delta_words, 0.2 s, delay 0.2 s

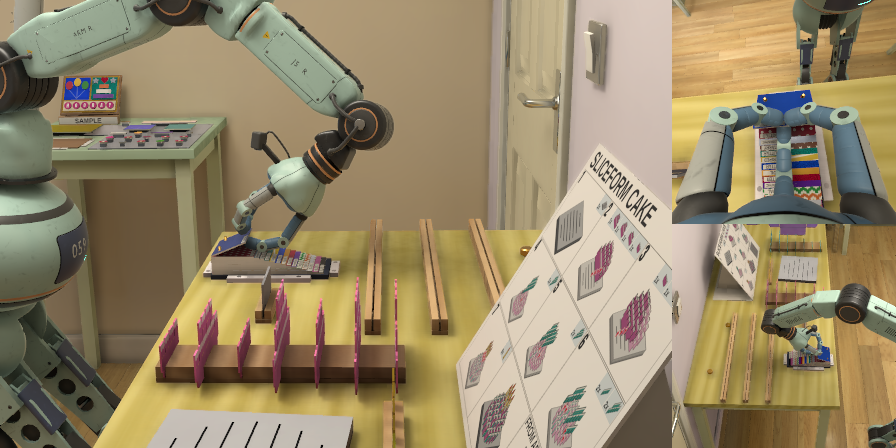R -151 401 1372, -76 65 4, 43 45 78, 7, tips 0 -9 133, 8 4 133, -14 8 142. Base. Camera 463, -1 27 96, 100 2 0

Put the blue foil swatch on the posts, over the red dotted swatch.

R right 19 up 2 near 3 tipright 3 open 4t500500500i500500500m496503503 B500500500
